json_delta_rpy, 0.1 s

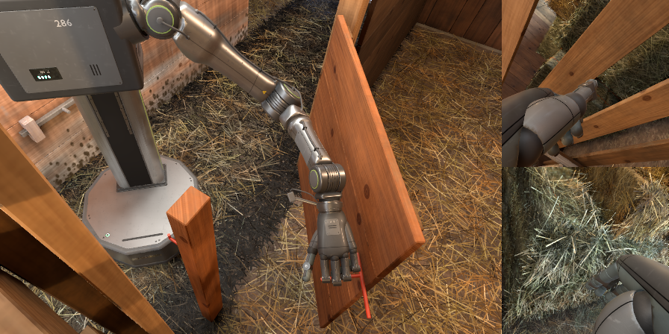R 568 -451 1290, 0 0 -100, 100 0 0, 114, tips 18 -13 147, 25 124 148, 5 125 149, -15 125 145, -33 123 122. L 701 603 863, 39 10 -91, -90 25 -35, 0, tips 76 -113 95, 27 -79 115, 6 -81 122, -15 -76 116, -36 -68 100. Camera 936 312 1710, -57 15 -81, 20 98 4

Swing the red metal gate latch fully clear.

{"left": {"position": {"x": 0.9, "y": 5.6, "z": -19.8}, "rotation": {"roll": 0.3, "pitch": -0.6, "yaw": -0.4}}}
